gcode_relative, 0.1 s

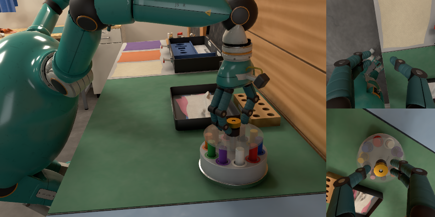R 296 -706 125, 0 1 -100, -100 6 0, 44, tips 0 -31 146, 12 30 147, -12 30 147. L 426 245 232, 1 0 -100, 71 -71 0, 42, tips 0 30 146, 12 -29 147, -12 -29 146. Base. Camera -164 -1115 433, 51 76 -40, 81 -58 -7

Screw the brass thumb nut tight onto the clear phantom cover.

T1 G91 G1 X0.0 Y0.0 Z0.0 A0.0 B0.0 C10.1 S44.3
T2 G91 G1 X0.0 Y0.0 Z0.0 A0.0 B0.0 C0.0 S42.0
